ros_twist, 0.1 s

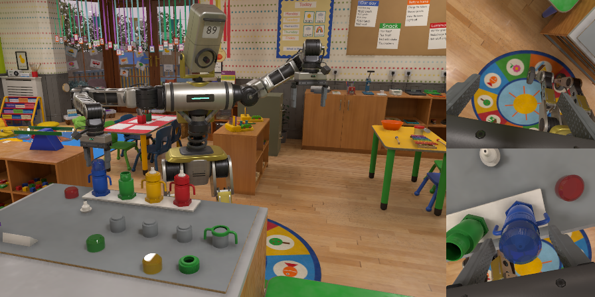R 221 -420 142, 0 0 -100, -50 -87 0, 76. L 337 386 371, 0 0 -100, 0 -100 0, 110. Base. Camera 1593 -222 571, -94 20 -27, 21 98 0

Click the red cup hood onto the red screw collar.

right_twist: {linear: {x: -0.002, y: -0.008, z: 0.122}, angular: {x: 0.00, y: 0.00, z: 0.09}}
right_gripper: {position: 0.076}
left_twist: {linear: {x: 0.000, y: 0.000, z: 0.000}, angular: {x: 0.00, y: 0.00, z: 0.00}}
left_gripper: {position: 0.110}
cmd_vel: {linear: {x: 0.000, y: 0.000}, angular: {z: 0.00}}
